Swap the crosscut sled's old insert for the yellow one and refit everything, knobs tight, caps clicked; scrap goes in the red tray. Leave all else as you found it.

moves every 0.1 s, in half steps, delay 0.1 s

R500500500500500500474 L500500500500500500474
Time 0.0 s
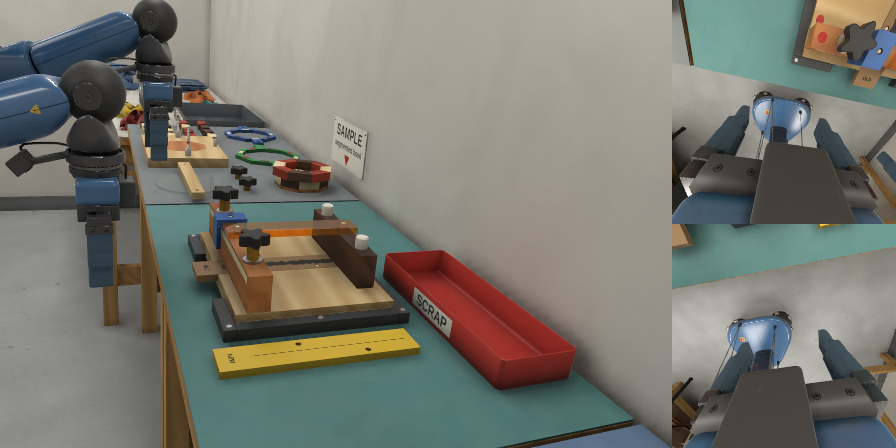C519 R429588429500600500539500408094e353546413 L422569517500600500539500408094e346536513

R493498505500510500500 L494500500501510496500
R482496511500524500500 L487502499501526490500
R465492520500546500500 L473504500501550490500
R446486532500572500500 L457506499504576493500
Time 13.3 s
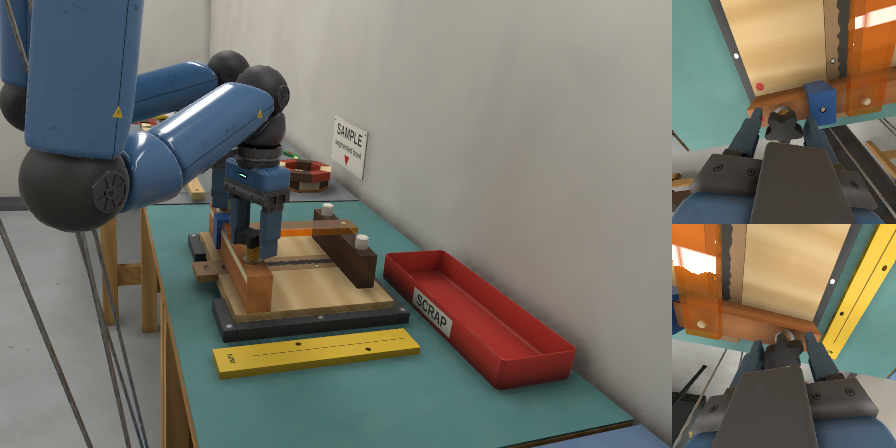C519 R477587456500600500564500423059e441545386 L456587509500600500486500401059e381546489

R500500500500614500500 L500500500500614500500
R500500500500614500500 L500500500500614500500
R500500500500614500500 L500498500500614500500
R500500500500614500500 L500498500500614500500
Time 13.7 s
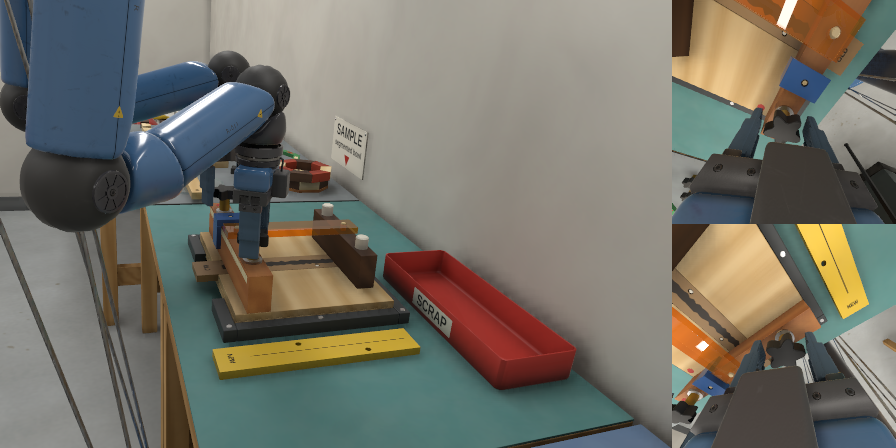C519 R477587456500600500482500402059e441545386 L456587509500600500415500448059e381546489

R499500499500608500500 L500500500500606500500
R499498499501566499500 L500500500500566500500
R500498500501522499500 L500500500500524500500
R500500500
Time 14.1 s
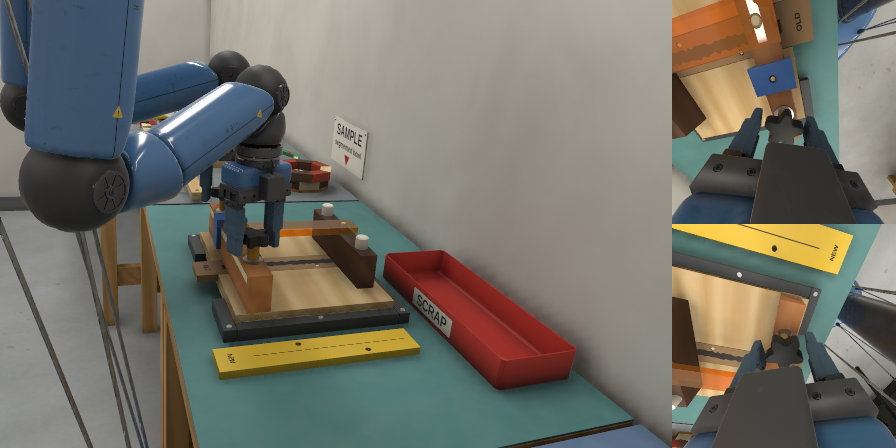C519 R477587456500600500428500430059e441545386 L456587509500600500400500507059e381546489

hold
R500500500500500500475 L500500500500498500474
hold
hold
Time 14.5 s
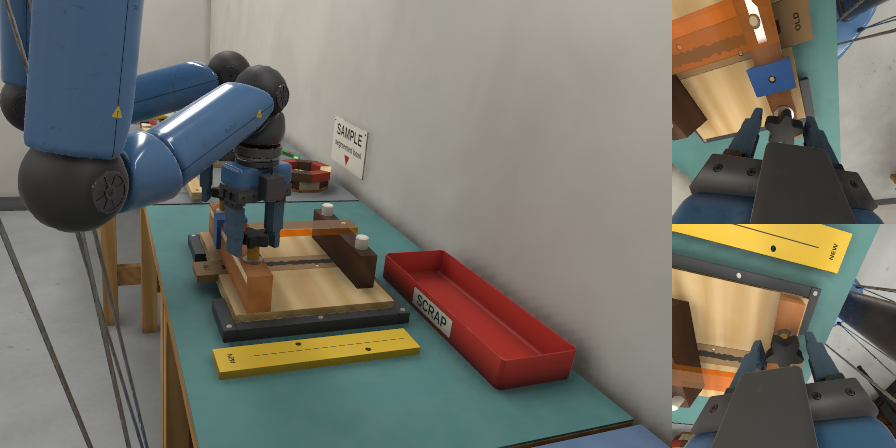C519 R477587456501600500428500431059e441545386 L456587509500600500400500507059e381546489

hold
hold
hold
R500500500500492500500 L500498500500492500500
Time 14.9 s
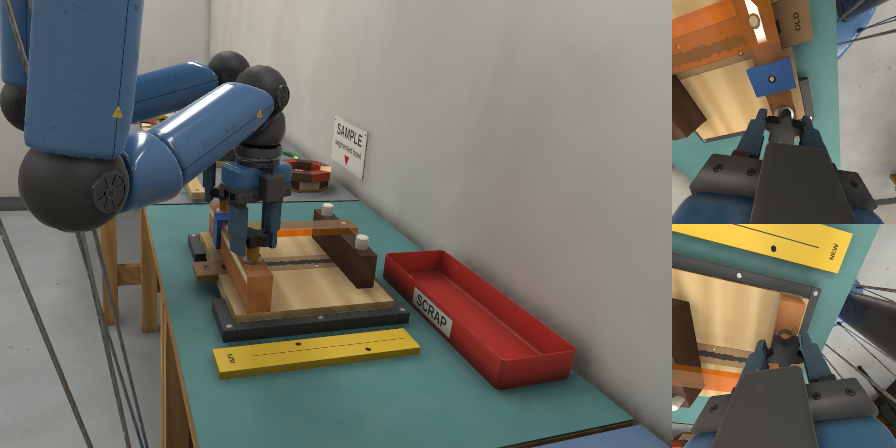C519 R477587456501600500428500431048e441545386 L456587509500600500400500507047e381546489

R500500500500452500500 L500498500500452500500
R500498500499408501500 L500498500500410500500
R500498500499390501500 L500498500500390500500
R500498500499386501500 L500498500500386500500
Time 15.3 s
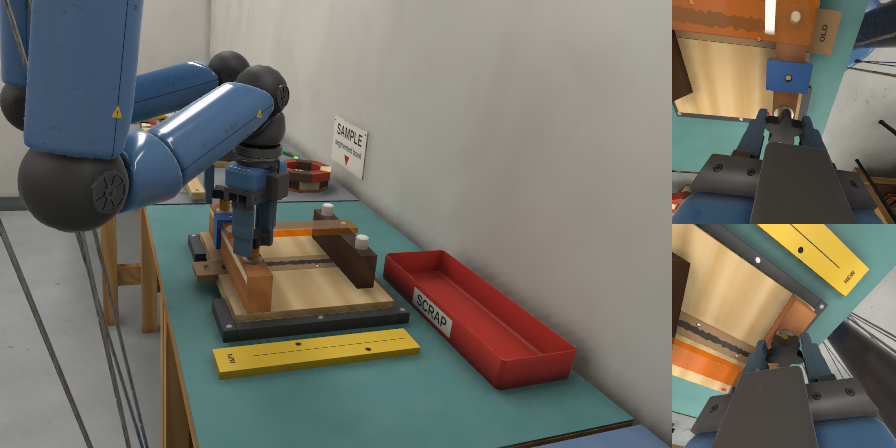C519 R477587456500600500467500406047e441545386 L456587509500600500408500461047e381546489

R500498500499386501500 L500498500500386500500
R501498499499384501500 L500498500500384500500
R501498499499384499500 L500498500500384500500
R501498499499386499500 L500498500500386500500
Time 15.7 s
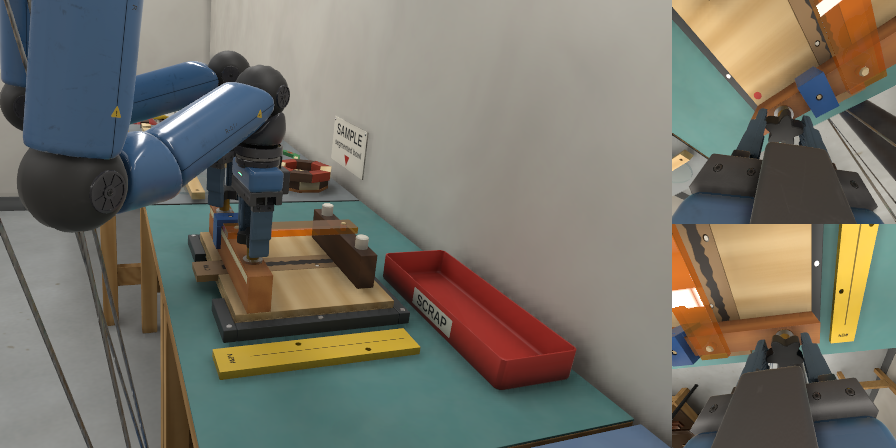C519 R477587456500600500552500415047e441545386 L456587509500600500471500404047e381546489

R501498499499386499500 L500498500500386500500
R503498500499386499500 L500498500500386500500
R501498501499386499500 L500498500500386500500
R501498501499386499500 L500498500500384500500
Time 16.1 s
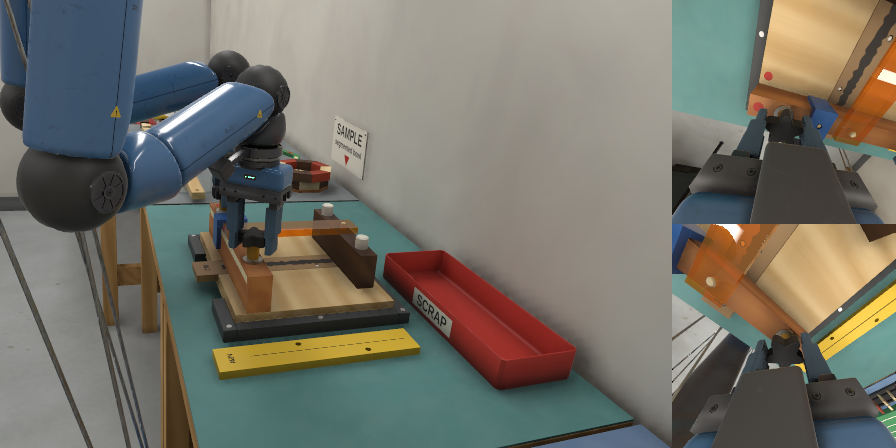C519 R477587456500600500599500485047e441545386 L456587509500600500555500416047e381546489

R501498501499384499500 L500498500500384500500
R501498501499384499500 L500498500500386500500
R501498501500386500500 L500498500500386500500
R501498501501386499500 L500498500500386500500
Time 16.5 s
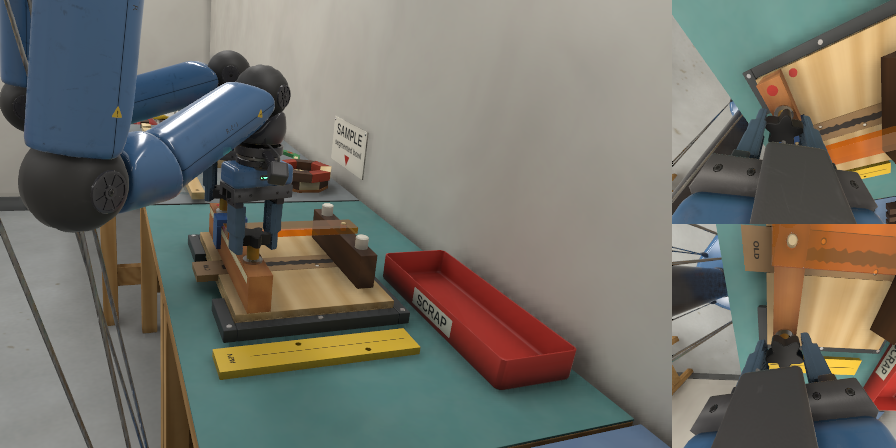C519 R477587455500600500575501566047e441545386 L456587509500600500599500489047e381546489

R501498501501386499500 L500498500500386500500
R500498503500386500500 L500498500500386500500
R500498503500386500500 L500498500500386500500
R500498503500384500500 L500498500500384500500
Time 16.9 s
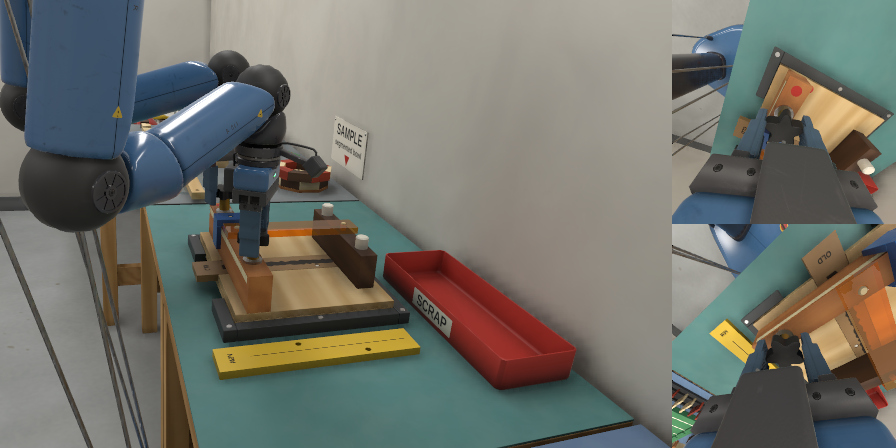C519 R477587455500600500498500600047e441545386 L456587509500600500573500569047e381546489

R499498501500384500500 L500498500500386500500
R499498501500394500500 L500498500500394500500
R499498501500434500500 L500498500500434500500
R499498501500476500500 L500498500500478500500
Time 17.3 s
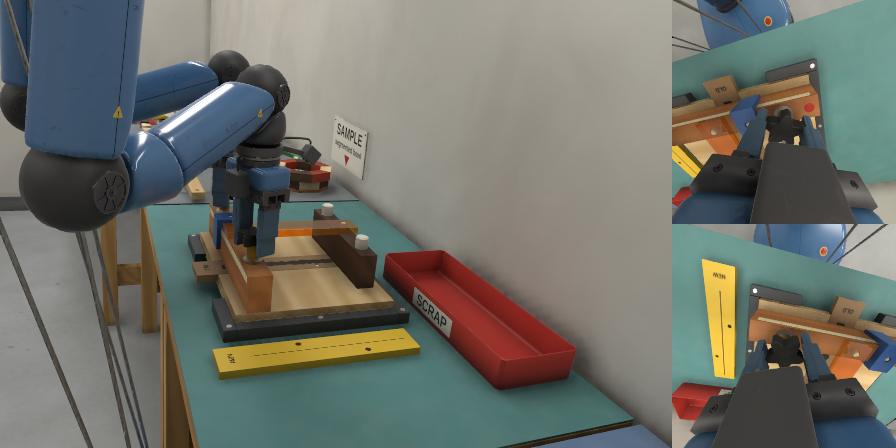C519 R477587455500600500430500572047e441545386 L456587509500600500507500600047e381546489

hold
hold
R499498501500502500512 L500498500500500500512
hold
hold
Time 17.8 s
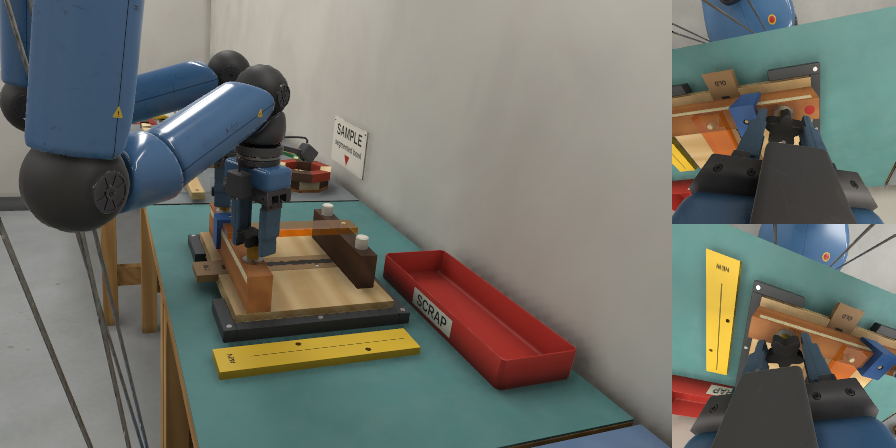C519 R477587456500600500423500564047e441545386 L456587509500600500497500600047e381546489

hold
hold
hold
R500500500500508500500 L500500500500508500500
